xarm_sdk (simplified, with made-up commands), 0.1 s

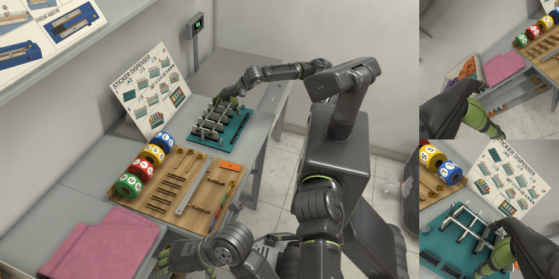R 438 -361 878, 0 1 -100, 100 -5 0, 96, tips 15 -9 124, 23 102 126, 7 102 125, -10 40 66, -21 39 59. L 310 439 1020, -1 0 -100, -100 0 1, 96, tips 15 12 123, 21 -106 124, 4 -106 125, -13 -107 122, -28 -104 102. Base. Camera 147 783 1792, 23 -70 -68, -95 -31 0
right.set_servo_cartesian([438.2, -360.9, 877.7, 179.8, -0.4, 87.0])
right.set_gripper_position(850)
right.move_thumb(15.1, -8.8, 124.1)
right.move_index(23.5, 102.2, 125.5)
right.move_middle(6.6, 102.5, 125.2)
right.move_ring(-9.6, 40.3, 65.6)
right.move_little(-21.5, 39.0, 59.4)
left.set_servo_cartesian([309.8, 438.7, 1020.0, 179.4, -0.1, -90.0])
left.set_gripper_position(850)
left.move_thumb(15.1, 12.0, 123.1)
left.move_index(21.1, -105.7, 124.2)
left.move_middle(4.0, -106.2, 125.3)
left.move_ring(-12.6, -106.9, 121.5)
left.move_little(-28.2, -104.4, 102.2)
base.move(0.0, 0.0, 0.0)

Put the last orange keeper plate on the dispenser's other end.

right.set_servo_cartesian([424.9, -308.4, 874.8, 180.0, -0.3, 87.8])
right.move_thumb(15.2, -9.1, 124.0)
right.move_index(24.2, 101.7, 125.6)
right.move_middle(6.6, 102.2, 125.2)
right.move_ring(-9.7, 40.5, 65.0)
right.move_little(-21.6, 39.2, 59.4)
base.move(-0.2, 0.1, 0.0)
